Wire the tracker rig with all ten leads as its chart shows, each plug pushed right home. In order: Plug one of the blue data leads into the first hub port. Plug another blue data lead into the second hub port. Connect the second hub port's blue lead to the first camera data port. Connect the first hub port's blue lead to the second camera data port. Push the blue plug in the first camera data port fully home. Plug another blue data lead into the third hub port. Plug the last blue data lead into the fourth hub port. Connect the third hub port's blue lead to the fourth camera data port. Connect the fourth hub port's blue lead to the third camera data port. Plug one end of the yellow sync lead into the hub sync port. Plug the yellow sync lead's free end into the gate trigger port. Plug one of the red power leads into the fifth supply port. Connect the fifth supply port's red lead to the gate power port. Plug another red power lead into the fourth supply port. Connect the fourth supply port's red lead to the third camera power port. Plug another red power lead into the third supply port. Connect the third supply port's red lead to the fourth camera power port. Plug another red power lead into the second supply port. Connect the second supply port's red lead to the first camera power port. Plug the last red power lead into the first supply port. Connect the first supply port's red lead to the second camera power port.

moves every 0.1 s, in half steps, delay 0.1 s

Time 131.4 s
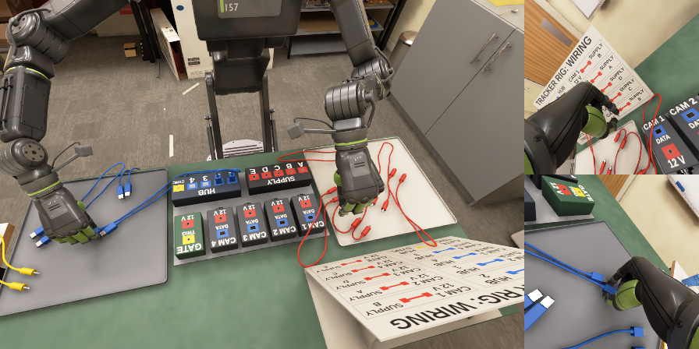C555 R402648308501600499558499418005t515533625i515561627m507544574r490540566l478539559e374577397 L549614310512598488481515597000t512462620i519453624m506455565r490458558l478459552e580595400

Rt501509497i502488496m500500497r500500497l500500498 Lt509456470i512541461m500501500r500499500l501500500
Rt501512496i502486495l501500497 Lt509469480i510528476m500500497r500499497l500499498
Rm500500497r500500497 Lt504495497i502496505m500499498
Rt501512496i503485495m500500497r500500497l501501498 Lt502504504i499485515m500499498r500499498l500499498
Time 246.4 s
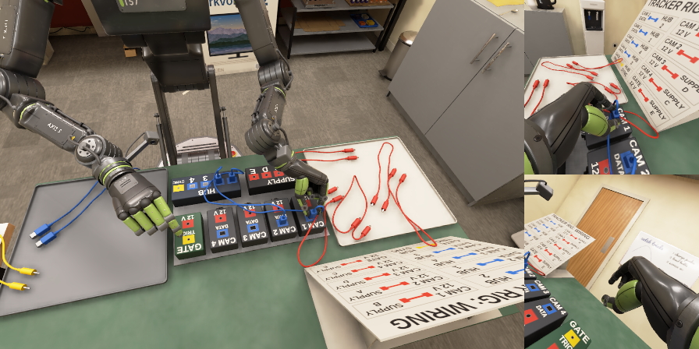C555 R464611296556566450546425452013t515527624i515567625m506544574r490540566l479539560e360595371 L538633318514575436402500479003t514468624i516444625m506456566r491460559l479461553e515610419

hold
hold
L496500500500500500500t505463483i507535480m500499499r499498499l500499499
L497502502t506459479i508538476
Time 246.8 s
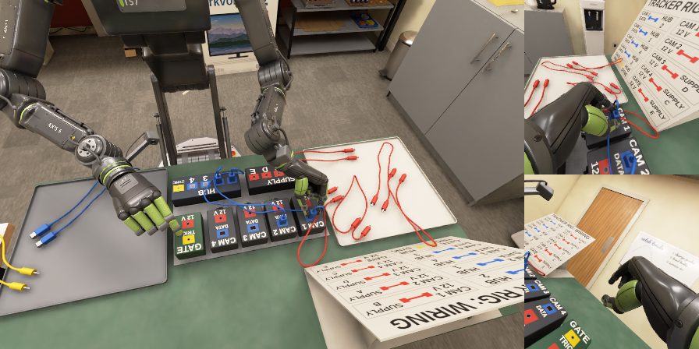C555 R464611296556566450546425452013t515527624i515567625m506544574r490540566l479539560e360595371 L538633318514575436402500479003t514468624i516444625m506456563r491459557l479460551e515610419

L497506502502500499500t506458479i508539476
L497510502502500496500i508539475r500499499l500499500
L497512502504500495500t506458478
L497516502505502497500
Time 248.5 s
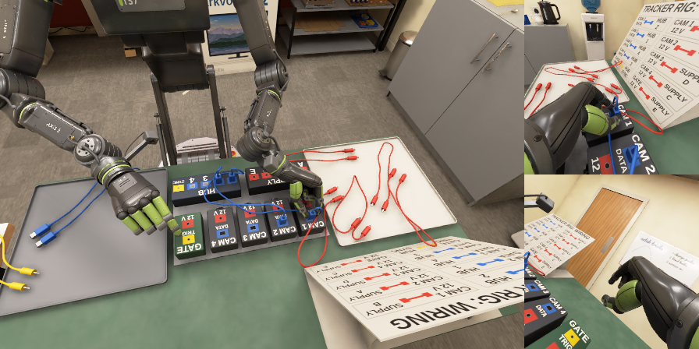C555 R463611296556566450546425452013t515527624i515567625m506544574r490540566l479539560e360595371 L536637318521576439403511480001t519463623i516440626m506455563r490457556l478458551e513611418

L503508505503500501500
L502492503500500500500
L502490503
L502492503
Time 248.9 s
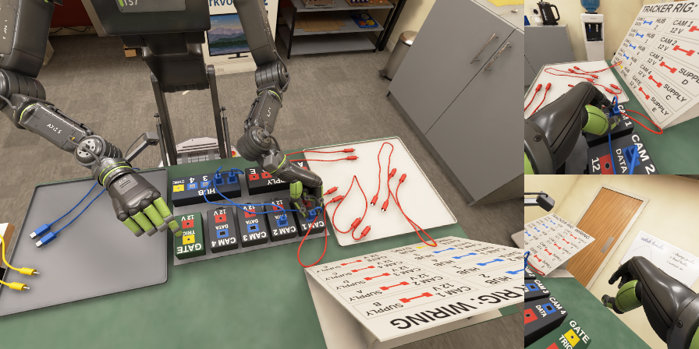C555 R464612296556566450546425452013t515527624i515567625m506544574r490540566l479539560e360595371 L536636318521576439403511480001t518463623i515440627m506455563r490457556l478458551e513611418

hold
hold
L502496503t503464480
L502500503t501473488i507534483m500500502r500501502l500501501
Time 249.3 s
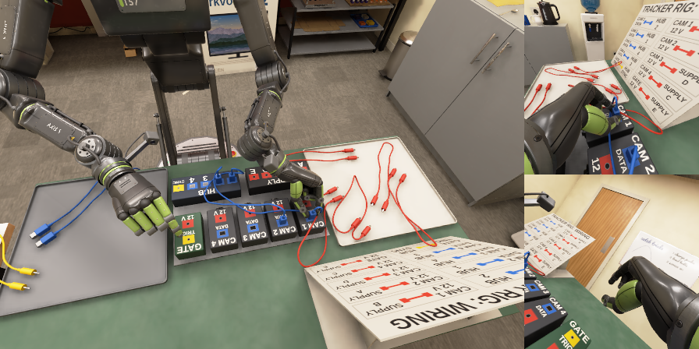C555 R464611296556566450546425452013t515527624i515567625m506544574r490540566l479539560e360595371 L536636318521576439403511480001t518463623i515440627m506455563r490457556l478458551e513611418

L501498509t498493497i502513494m500501504r500502507l501502505
L500494514t497507501i500496499m500503508r500502506l501502507
L499486524t497508501i500493499m500501509l501502506
L495478534t496508501i499492500r500500502l500501504e515504521
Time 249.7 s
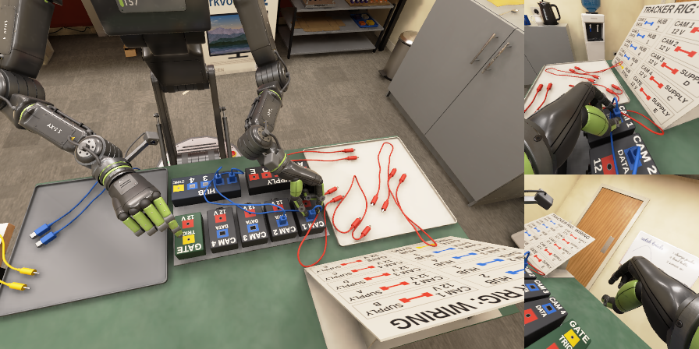C555 R464611296556566450546425452013t515527624i515567625m506544574r490540566l479539560e360595371 L536635319521576439403511480005t517468624i516439625m506457569r490459562l479460556e513611419

L495466534t498505500i499495500r500500502l500500502e518500517
L496454528t500501500i500499500m500500502r500500502
L497442525m500500501r500500502
L495438522i500501500r500500502
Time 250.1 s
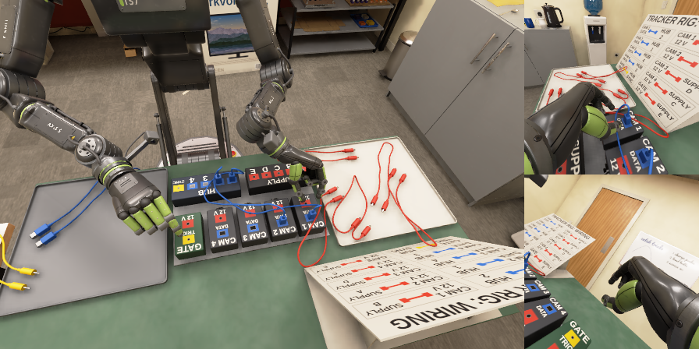C555 R464611296556566450546425452013t515527624i515567625m506544574r490540566l479539560e360595371 L536627326521576439403511480013t514473624i515433625m506457574r490459564l478461559e517612424

L496448517
L499464510
L499482506
hold
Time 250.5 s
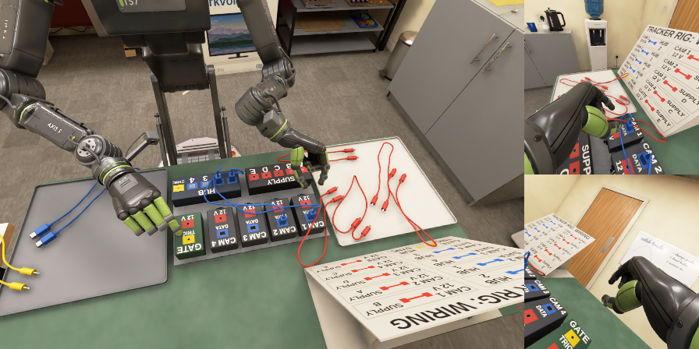C555 R464611296556566450546425452013t515527624i515567625m506544574r490540566l479539560e360595371 L535618329521576439403511480012t515473624i515434625m506457574r490459566l479461559e518611424

L499498503
hold
R497498502t500501500
R488500503500500504500t500506499i500495499m500500499l500500499
R474502507503500512500t500501500i500501500m499500500l500501500
R454504510506500522500t500499500i499500500m499500500l500500501
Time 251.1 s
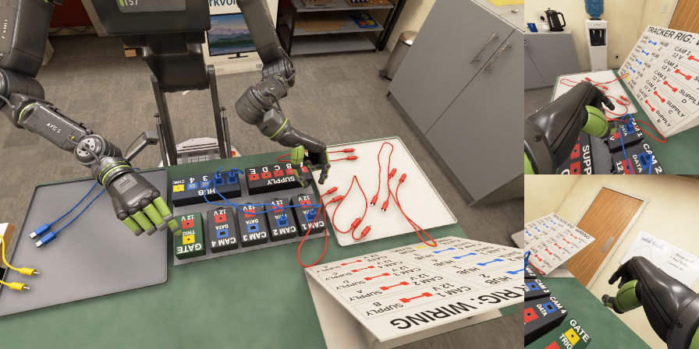C555 R462612296554568450548427452010t515530624i516565625m506544574r490540566l479539559e357592370 L535618330521576439403511480012t515473624i515434625m506457574r490459566l479461559e518611424

R438508510508500528500m500500501l500500501
R429510511508500532500
R426512510510500536500
R426512510510502536500
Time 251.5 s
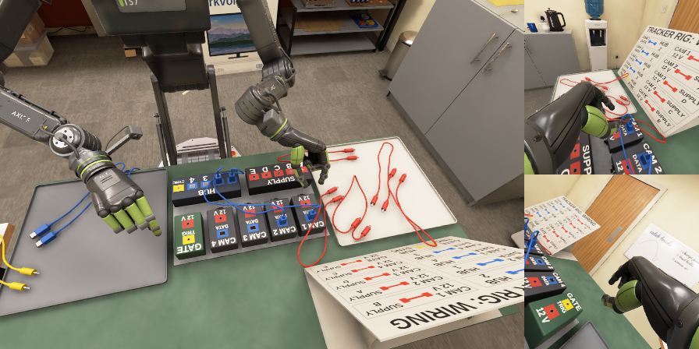C555 R450614298540579453560439449012t515528624i515566625m506543575r490540566l479539560e347579365 L535618329521576439403511480012t515473624i515434625m506457574r490459566l479461559e518611424

R426512510510504536500e472412485
R429512511510506536500e481420488
R428512509509506534500e482430494
R425514511507506531500 Le505496497
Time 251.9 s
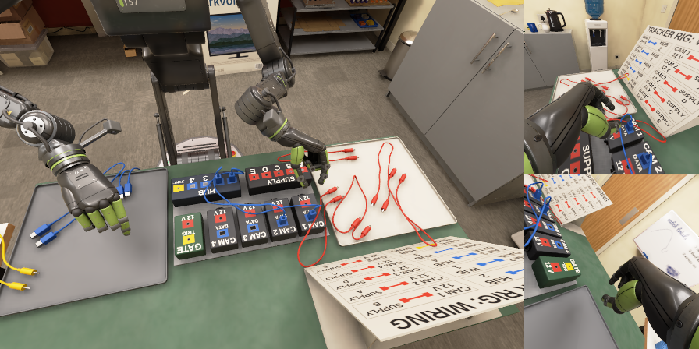C555 R431618300513590459573464442012t515527624i515566625m506543575r490540566l479539560e339557362 L535617329521576439403511480012t515473624i515434625m506457574r490459566l479461559e518611424

R419518513508504528500
R411516513506502522500
R407518513504502518500
R405520514503502517500
